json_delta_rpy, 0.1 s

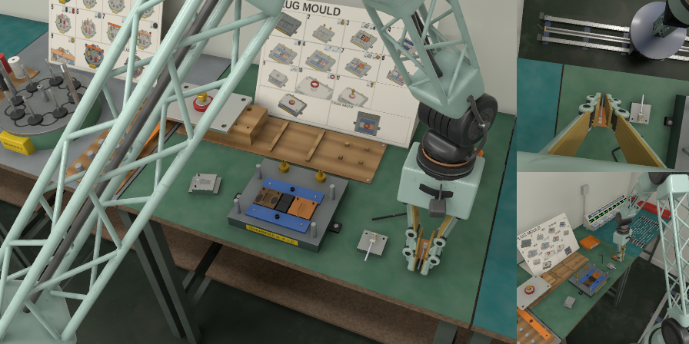R 563 -418 813, -12 0 -99, 0 100 0, 12. Base. Camera -55 -458 1672, 60 36 -72, 44 -90 -9

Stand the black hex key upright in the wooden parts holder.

{"arm": {"position": {"x": 7.9, "y": 3.2, "z": 6.1}, "rotation": {"roll": 0.9, "pitch": 1.6, "yaw": -4.2}, "grip": 0.09}}
